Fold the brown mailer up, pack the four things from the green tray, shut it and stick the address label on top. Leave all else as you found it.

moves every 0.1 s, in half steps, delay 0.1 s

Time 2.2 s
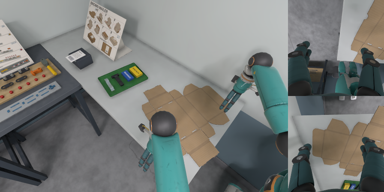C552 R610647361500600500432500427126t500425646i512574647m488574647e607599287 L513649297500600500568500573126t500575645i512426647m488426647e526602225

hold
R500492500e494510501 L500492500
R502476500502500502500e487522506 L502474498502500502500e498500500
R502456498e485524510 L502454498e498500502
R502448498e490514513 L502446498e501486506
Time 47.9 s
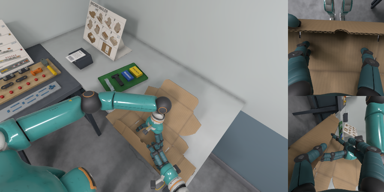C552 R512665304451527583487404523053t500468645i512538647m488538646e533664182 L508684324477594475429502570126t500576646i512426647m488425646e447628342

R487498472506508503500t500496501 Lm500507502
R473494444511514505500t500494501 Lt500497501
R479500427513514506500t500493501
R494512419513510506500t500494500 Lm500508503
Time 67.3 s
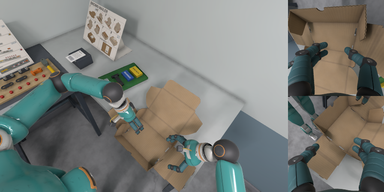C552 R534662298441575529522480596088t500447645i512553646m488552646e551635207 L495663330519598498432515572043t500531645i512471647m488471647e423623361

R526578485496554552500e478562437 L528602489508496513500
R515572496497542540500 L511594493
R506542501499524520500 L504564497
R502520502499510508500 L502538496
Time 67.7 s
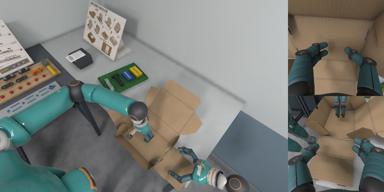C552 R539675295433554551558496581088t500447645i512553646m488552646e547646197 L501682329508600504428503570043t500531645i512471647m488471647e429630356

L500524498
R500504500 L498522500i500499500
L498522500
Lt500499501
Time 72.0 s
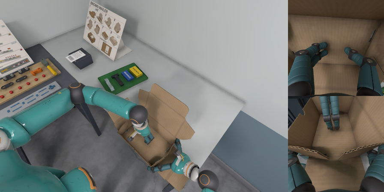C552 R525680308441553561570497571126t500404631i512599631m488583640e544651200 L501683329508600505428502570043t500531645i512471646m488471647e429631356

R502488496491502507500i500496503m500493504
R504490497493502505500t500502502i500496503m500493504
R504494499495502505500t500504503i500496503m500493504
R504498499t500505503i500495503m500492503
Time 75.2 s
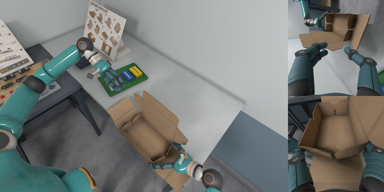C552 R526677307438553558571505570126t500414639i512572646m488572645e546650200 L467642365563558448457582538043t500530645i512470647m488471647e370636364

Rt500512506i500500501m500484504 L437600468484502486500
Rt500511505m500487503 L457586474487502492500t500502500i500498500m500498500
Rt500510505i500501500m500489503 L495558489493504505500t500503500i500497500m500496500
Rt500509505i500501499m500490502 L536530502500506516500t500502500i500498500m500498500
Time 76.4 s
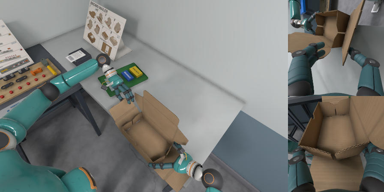C552 R525677307438553558571506570126t500414640i512577645m488573644e545650200 L482658365550561438449578535056t500537645i512464647m488464647e391641364

Ri500497501 L534464468486498484500t500497500i500502500m500502500
Rt500511506i500495502m500482505 L532474468482496482500t500491499i500507499m500507499
Rt500513506i500493503m500479505 L531488466480496481500t500485497i500511498m500511498
Rt500512506i500494502m500482505 L533492462482496480500t500492499i500506499m500506499
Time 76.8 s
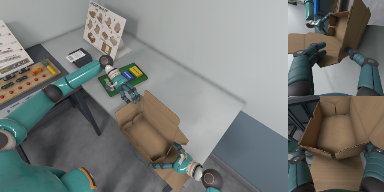C552 R526677307439553558571506570126t500414640i512575645m488572645e545650200 L490652357559546433459588524043t500530644i512470646m488470646e393645362

Rt500511505i500498501m500485504 L528498455487498474500i500504500m500503500
Rt500509504i500499500m500488503 L516500450494498467500t500505502i500497501m500497501
Rt500504502i500500501m500495501 L493512461494498467500t500506502
Rt500500501i500499500m500501500 L468528480490498470500
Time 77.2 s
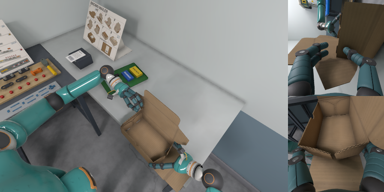C552 R526677307439553558571506570126t500413639i512575645m488573644e545650200 L493652348568527432479596517041t500529645i512471646m488471646e390657356

Rt500499499i500501500m500501500 L454544494486498480500t500505502
Rt500501500i500499500 L454556498489500489500
Rt500500499i500501500m500500501 L465558494498502498500t500505501
Rt500499499i500501500m500501500 L478556485505502505500e471512488
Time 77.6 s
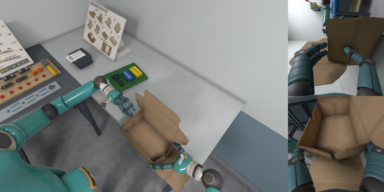C552 R526678307438553558571506570126t500411638i512577645m488575644e545650200 L484661347571516431489599511043t500530646i512470646m488470646e381666349

Rt500494495i500510494m500513494 L490542481511500511500
R498500502t500501500i500505497m500506498 L500520486516500516500t500501500
Rt500496496i500511493m500511495 L503508492512500514500t500499500i500501501
Rt500497497i500509493m500506496 L502504498505500507500t500497499
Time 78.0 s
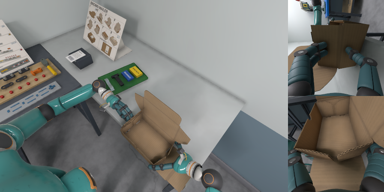C552 R525678307438553558571505570126t500408635i512585640m488583641e545650200 L483667344569528433480596520047t500534646i512469646m488470646e378664351

R500502502t500496496i500509493
Ri500502498 L500500500i500503500
Rt500504503i500494504m500495503
Rt500506505i500491506m500493504 Li500504499
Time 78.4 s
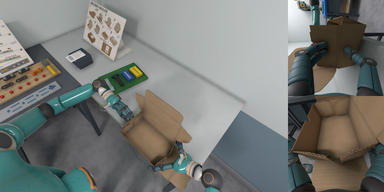C552 R525678308438553558571505570126t500404631i512590636m488587638e545650200 L483667344568529433480596520044t500531645i512469647m488470646e378664351

hold
Ri500496503m500497502
hold
Rt500503502i500497502m500498502 Li500502500
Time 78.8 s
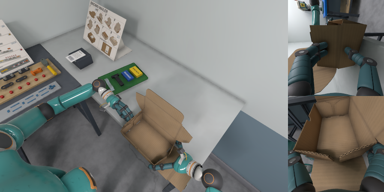C552 R526678308438553558571506570126t500408634i512587638m488583641e545650200 L483667344568529433480596520044t500531645i512471646m488470646e378664351

Ri500496502m500497502 L505502495514500516500
Rm500496502 L512500487534500534500t500499500i500502500m500501500
L514500486545500544500t500497500m500502500
L514506486547500546500t500492498i500505499m500506499
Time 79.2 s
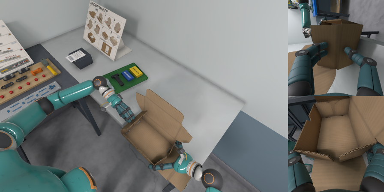C552 R526678308439553559571505570126t500408634i512586639m488582641e545650200 L484668342559555442460583539042t500530645i512472646m488471646e380654358

Rt500502501i500498501m500498501 L512512487547500546500t500488497i500509498m500509498
Rt500501501i500499501m500499501 L509514489547500546500t500486496i500512497m500512497
L509514491545500546500t500491498i500510498m500509498
L509516491545500546500t500500501i500504500m500503500
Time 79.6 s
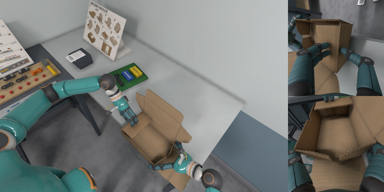C552 R525678308439553559571505570126t500408634i512587639m488583641e545650200 L486671341533588467437547562024t500519643i512478645m488478645e395639365

Rt500500499m500499500 L507522493543500542500i500502501m500501501
L505528495537500539500m500499501
L502532498530500532500
Rt500500501i500498501 L498534502521500523500
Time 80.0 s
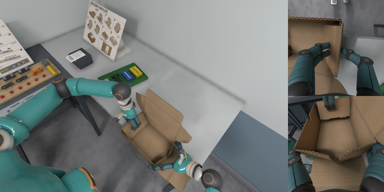C552 R525678308439553558571506570126t500408633i512587639m488582641e545650200 L486676341506600494429508570026t500521644i512478646m488478645e412631363

Rt500503503i500495502m500498501 L496532501512500514500t500499500i500503500m500502500
Rt500507504i500493503m500496502 L498526500t500498500m500503500
L500518498t500497500i500504500
Rt500504502i500497502m500498501 Lt500496499m500504500
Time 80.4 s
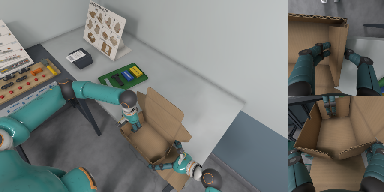C552 R525678308438553558571506570126t500411636i512582641m488580643e545650200 L486681341500600500428500570024t500520644i512480646m488480645e415633362

Rt500500501i500500501 Lt500494499i500504500m500504500
Rt500498500i500501500m500501500 Lt500493498i500505499m500504499
Rt500498499i500501499 Lt500492498i500505499m500505499
Rt500501500i500499500 L500500500t500491497i500506498
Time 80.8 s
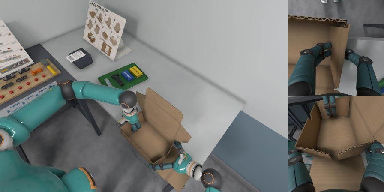C552 R525678308438553558571506570126t500409635i512584641m488581643e545650200 L486681341500600500428500570021t500519644i512482646m488482645e415633362

Ri500499501 L498500502t500490497i500506498m500506499
Rt500501501 L496498503t500489497i500508498m500507498
L495496505t500489496i500509497m500508497
L495496505t500488496i500510497m500510497
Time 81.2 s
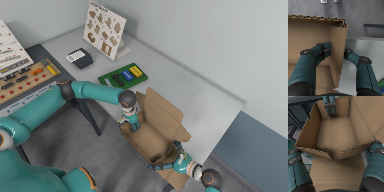C552 R525678308438553558571506570126t500409635i512584641m488581643e545650200 L485681342500600500429500570019t500517644i512482646m488481646e414632362

L496498503i500511497m500511497
L496498503t500487495i500512496
Rt500501501 Lt500486494i500512496m500511496
Ri500505496m500507495 Lt500485494i500513496m500512496
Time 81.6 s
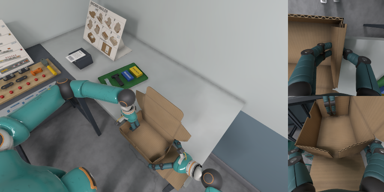C552 R525678308439553558571505570126t500409636i512583641m488581643e545650200 L484680343500600500429500570015t500515644i512484646m488484646e413632363

Ri500499500m500499500 L500500500
Rm500499501 L500500500t500485493i500513495m500512496
Ri500497502m500497502 L500502500t500485493i500513495m500512496
R500500500t500505503i500495503m500495503 L500506500t500484493i500512495m500512496
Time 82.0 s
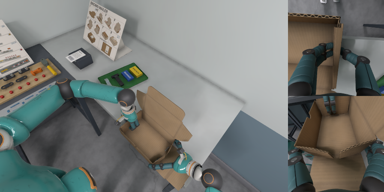C552 R526678308439553558571505570126t500409636i512584640m488582642e545650200 L484680343500600500429500570005t500511642i512489644m488489644e413632363

L500510500t500485493i500511496
Rt500511506i500491505m500491504 L500514498t500484493i500512496m500511496
Rt500516508i500487506m500487505 L502516498t500484492i500513495m500512495
Rt500525510i500479508m500478507 L502518498t500483492m500513495
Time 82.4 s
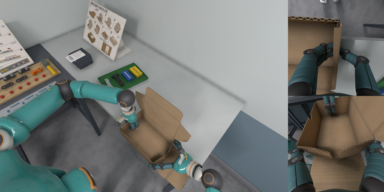C552 R526678307439553559571505570126t500416639i512579643m488578644e545650200 L484682343500600500429500570004t500510642i512490645m488490644e413633362

Rt500523508i500482506m500478506 L500520498t500482491i500514494
Rt500526509i500480506m500475507 L500520498i500515494m500514494
Rt500518507i500486505m500479507 Lt500481490i500516493m500515493
Rt500514506i500491504m500485506
Rt500509504i500495502m500489504 Lt500480489m500516493
R498502502t500507504i500497502m500490504 Lt500479489i500517492
Rt500505502i500498501m500491503
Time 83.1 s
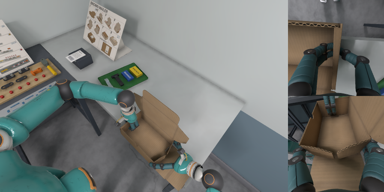C552 R526678307439553559571505570126t500416640i512578644m488577645e545650200 L484682343501600500429501570003t500510642i512490644m488490644e413633362

Rt500504502i500499501 Lt500478488i500518492m500517492
Rt500506503i500497502m500490504
Rt500507504i500496502m500488505 Lt500476487i500519491m500518491
Rt500510505i500493503m500486505
Rt500509504i500494502m500487504 Lt500475486i500520490m500520491
Rt500507503i500496501m500489504 Lt500476487i500519491m500518492
R498504504m500488504 L502514498t500478489i500517492m500517493
Rt500509504i500495502m500486505 L502510498t500486493i500511495m500511495
Rt500513506i500493503m500483506 L502506496t500496499i500503499m500503499
Rm500484505 L504504497t500501500i500499500m500499500
Rt500509504i500497501m500488504 L504502497t500502500i500498500m500498500
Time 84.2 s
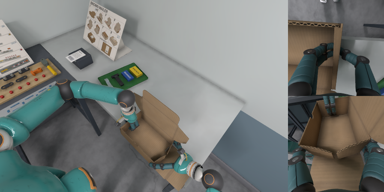C552 R526678307439553559571505570126t500416640i512576645m488576646e545650200 L484682343500600500429500570005t500512643i512490645m488490644e413633362

Rt500506503i500500501m500491503 L504502497t500499499i500499500m500499500
Rt500504502i500501500m500492503 L502500496t500499499i500498500m500498500
L502500496t500504500i500493501m500493501
Rt500506503 Lt500508501i500491501m500491501
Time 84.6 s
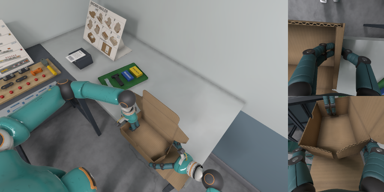C552 R526678307439553559571505570126t500415640i512578645m488576646e545650200 L484682342500600500429500570010t500515643i512488645m488488645e414633362

L502500496t500510502i500492501m500492501
Rm500491503 Lt500510502i500494501m500495501
Rt500507504i500498501m500490504 Lt500503502m500497501
Rt500509504i500497501m500488504 L500498502m500498501
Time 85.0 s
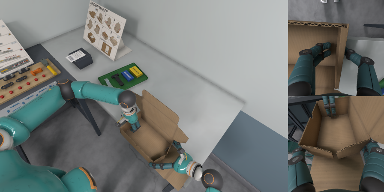C552 R526678308439553559571505570126t500416640i512578645m488576645e545650200 L485682342500600500429500570030t500526645i512479646m488479646e414633362

Ri500496501 L500486502t500498500
Ri500497501 L498458502
Rt500509504m500487504 L498434504m500499500e503446510
Rt500512505i500496502m500485505 L496426516e498430514
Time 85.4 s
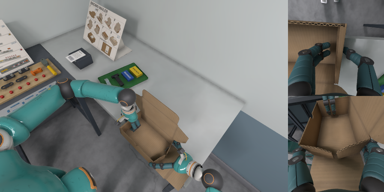C552 R526678308439553559571505570126t500416640i512576645m488576646e545650200 L485675342500600500429500570030t500524645i512478646m488478647e414627363

Ri500495502m500484505 L495434528e490432513
Rt500514506i500493503m500482506 L490460531e485450510
R500502500t500513506i500494503 L491482527e485474506
Rt500512506i500495502m500483506 L494496515
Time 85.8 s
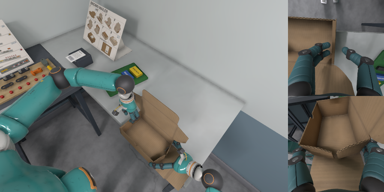C552 R526678307439553559571505570126t500417640i512576645m488576646e545650200 L483663348500600500429500570030t500524645i512478646m488477647e412616366

Rt500511505i500497501m500485505
Rt500509504i500498501m500487504
Rt500507503i500499501m500490504
Rt500505503m500492503
Rt500504502m500493503
Rt500503502i500498501m500494502 L500502498
Rm500495502
hold
